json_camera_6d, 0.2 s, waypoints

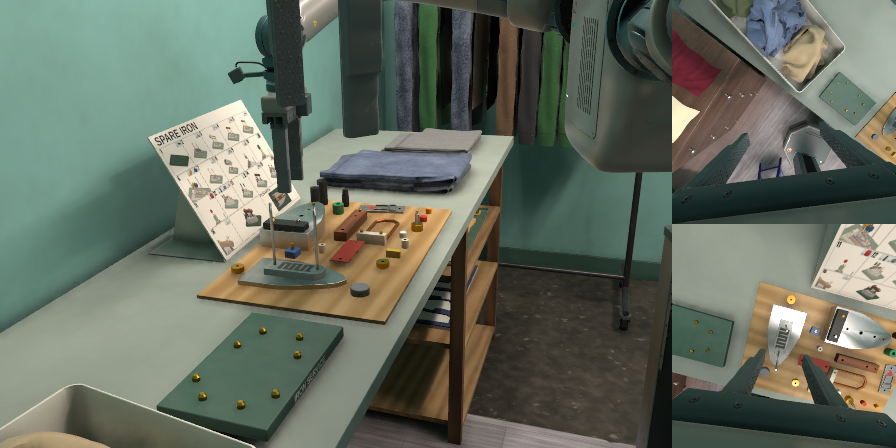R -84 -82 1240, 4 93 35, 23 -35 91, 68. L -11 -95 526, 4 93 36, -41 -31 86, 128. Base. Camera 565, -4 -93 -35
{"right": {"position": [-0.084, -0.082, 1.240], "rotation": [-0.972, -0.042, 0.230, 0.230, -0.354, 0.907], "gripper": 0.068}, "left": {"position": [-0.011, -0.095, 0.526], "rotation": [-0.910, 0.184, -0.372, -0.413, -0.307, 0.857], "gripper": 0.128}, "base": [0.000, 0.000, 0.000]}

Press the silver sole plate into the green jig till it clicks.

{"right": {"position": [-0.096, -0.061, 1.245], "rotation": [-0.940, -0.080, 0.332, 0.338, -0.348, 0.874], "gripper": 0.068}, "left": {"position": [-0.012, -0.095, 0.526], "rotation": [-0.910, 0.184, -0.372, -0.413, -0.307, 0.857], "gripper": 0.128}, "base": [0.000, 0.000, 0.000]}
